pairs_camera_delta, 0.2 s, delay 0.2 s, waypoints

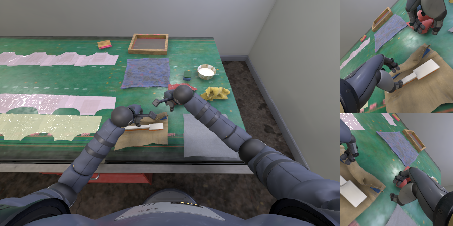R 0 -33 726, 1 57 82, -34 -77 54, 32, tips 15 24 124, 24 71 125, 6 71 125, -10 40 66, -21 39 59. L -154 39 695, 0 57 82, 5 82 -57, 32, tips 15 -23 124, 24 -71 126, 6 -70 125, -10 -41 66, -21 -40 59. Base. Head 0 55. Camera 1504, 0 -57 -82

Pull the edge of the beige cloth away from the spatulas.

R: position x=-5 y=+8 z=+2 rotation rx=+0.0 ry=+0.0 rz=-0.2 grip=+1 thumb thumb_x=+0 thumb_y=-1 thumb_z=+0 index index_x=+0 index_y=+0 index_z=+0 middle middle_x=+0 middle_y=+0 middle_z=-1 ring ring_x=+1 ring_y=+0 ring_z=+1 little little_x=+0 little_y=+0 little_z=+0 | L: position x=-45 y=-17 z=+8 rotation rx=-0.1 ry=+4.1 rz=+5.9 thumb thumb_x=+0 thumb_y=+0 thumb_z=+0 index index_x=+0 index_y=+0 index_z=+0 middle middle_x=+0 middle_y=+0 middle_z=+0 little little_x=+0 little_y=+0 little_z=+0 | base forward=+0 left=+0 turn_left=+0.0
